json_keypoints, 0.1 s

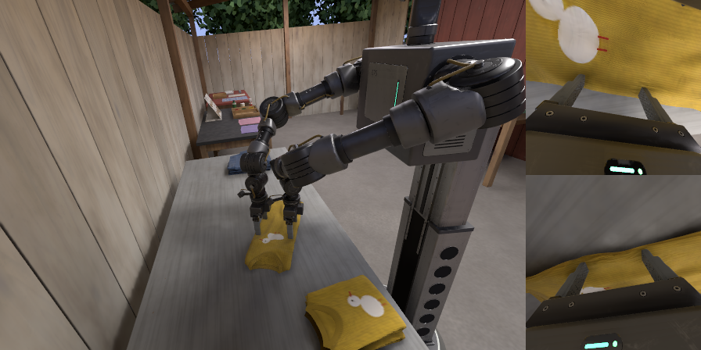R 525 -119 23, 0 0 -100, -30 -95 0, 96. L 398 -80 23, 0 0 -100, -30 -95 0, 96. Base. Camera 489 722 680, 1 -89 -45, -100 3 -9
{"right": {"points": [525.2, -119.2, 143.0, 542.4, -63.7, 23.2, 507.8, -173.9, 22.9]}, "left": {"points": [398.6, -80.2, 142.6, 381.0, -135.6, 22.5, 415.7, -24.4, 22.6]}, "base": [0.0, 0.0, 0.000]}

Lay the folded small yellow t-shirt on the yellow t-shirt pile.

{"right": {"points": [525.2, -119.4, 140.1, 542.5, -63.8, 20.3, 507.9, -174.1, 19.9]}, "left": {"points": [399.0, -80.2, 139.7, 381.5, -135.7, 19.7, 416.2, -24.5, 19.8]}}
